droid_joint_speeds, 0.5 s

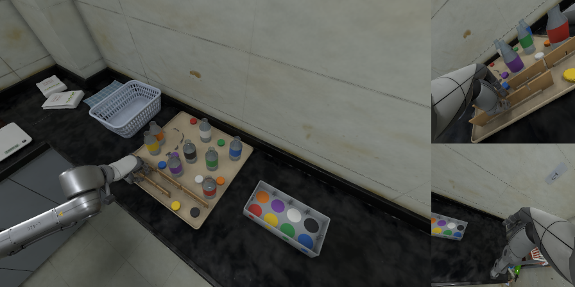R joints 81 56 -44 100 -113 96 -126, 631 -151 1206, 0 0 -100, 100 0 0, 104, tips 9 -10 133, 25 112 135, 7 113 135, -11 113 131. L joints -26 38 5 125 12 -55 37, 412 523 813, 18 6 -98, -93 -33 -19, 4, tips 16 -36 134, 17 -65 135, 6 -47 81, -10 -43 71. Torso joints 746. Base. Camera 451 71 1470, 33 50 -80, 81 -58 -3

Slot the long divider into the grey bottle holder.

[0.00, 0.00, 0.00, 0.00, 0.00, 0.00, 0.00, 0.00, 0.000, 0.000, 0.000, 0.000, 0.000, 0.000, 0.000, 0.000, 0.000, 0.000, 0.000, 0.000, 0.00, -0.02, -0.01, -0.04, -0.02, 0.03, -0.01, 0.99, 0.000, -0.006, 0.000, 0.000, 0.008, 0.000, 0.000, 0.000, 0.000, 0.000, 0.000, 0.000, 0.000, 0.000, 0.000, 0.000]
